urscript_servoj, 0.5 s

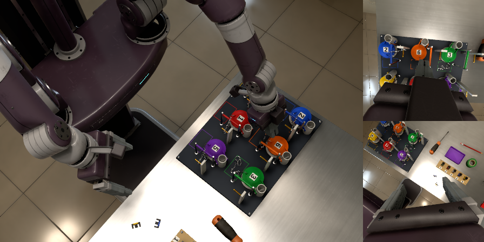R joints 10 -8 -5 148 37 34 98, 324 -159 301, 33 28 -90, 69 -73 3, 94. L joints 2 13 48 87 10 12 -16, 500 196 127, 35 -2 -94, -8 -100 -1, 3. Torso joints 755. Base. Camera 616 -226 1121, -30 27 -92, 76 65 -6
servoj([0.1661, -0.1442, -0.0891, 2.5800, 0.6376, 0.5870, 1.7130]) # right
rq_move(0) # right
servoj([0.0347, 0.2274, 0.8382, 1.5240, 0.1728, 0.2013, -0.2838]) # left
rq_move(247) # left
set_torso([0.755])
set_base([0.000, 0.000, 0.0000])

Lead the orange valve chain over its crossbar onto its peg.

servoj([0.1653, -0.1447, -0.0889, 2.5810, 0.6368, 0.5859, 1.7141]) # right
servoj([0.1126, 0.4369, 0.8303, 1.3592, 0.2184, 0.3224, -0.5595]) # left
rq_move(255) # left
set_base([0.000, 0.000, -0.0001])
